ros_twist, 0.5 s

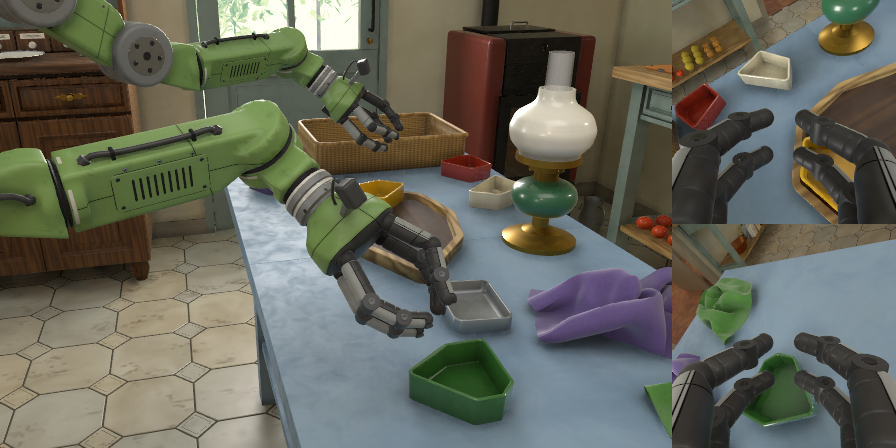R 536 -265 128, 56 -62 -55, -83 -37 -42, 17, tips 18 -16 147, 18 17 147, -18 17 147, -18 -17 147. L 709 366 139, 74 -27 -62, -51 -82 -25, 17, tips 18 16 147, 18 -17 147, -18 -17 147, -18 16 147. Base. Camera 315 -772 444, 22 90 -38, 97 -25 -1

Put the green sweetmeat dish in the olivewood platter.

right_twist: {linear: {x: -0.005, y: 0.047, z: -0.055}, angular: {x: -0.55, y: 0.59, z: 0.47}}
right_gripper: {position: 0.016}
right_thumb: {thumb_x: 0.000, thumb_y: 0.000, thumb_z: 0.000}
right_index: {index_x: 0.000, index_y: 0.000, index_z: 0.000}
right_middle: {middle_x: 0.000, middle_y: 0.000, middle_z: 0.000}
right_ring: {ring_x: 0.000, ring_y: 0.000, ring_z: 0.000}
left_twist: {linear: {x: 0.000, y: 0.000, z: 0.000}, angular: {x: 0.00, y: 0.00, z: 0.00}}
left_gripper: {position: 0.017}
left_thumb: {thumb_x: 0.000, thumb_y: 0.000, thumb_z: 0.000}
left_index: {index_x: 0.000, index_y: 0.000, index_z: 0.000}
left_middle: {middle_x: 0.000, middle_y: 0.000, middle_z: 0.000}
left_ring: {ring_x: 0.000, ring_y: 0.000, ring_z: 0.000}
cmd_vel: {linear: {x: 0.000, y: 0.000}, angular: {z: 0.000}}
